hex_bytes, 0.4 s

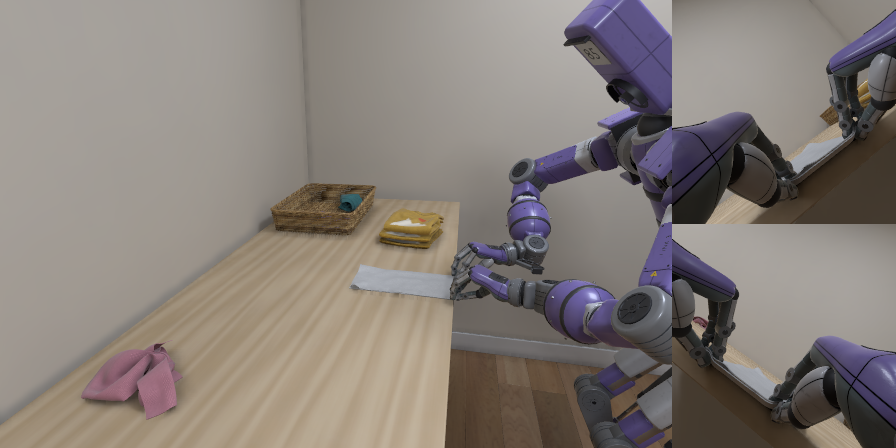R 325 519 1132, -74 67 -6, -67 -74 -5, 0, tips 14 39 125, 24 50 126, 4 52 126, -13 46 122. L 296 520 1024, -61 67 43, 54 74 -39, 0, tips 15 -38 125, 23 -50 126, 4 -50 126, -13 -47 122. Base. Camera 1333, -1 30 95, 100 3 0

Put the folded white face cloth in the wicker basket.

7FD90B7338A57F47EEFFF8008008008008008008008008008008008007F36F873E7497FE807FFF80080080080180F7FD800800800800800800800800800
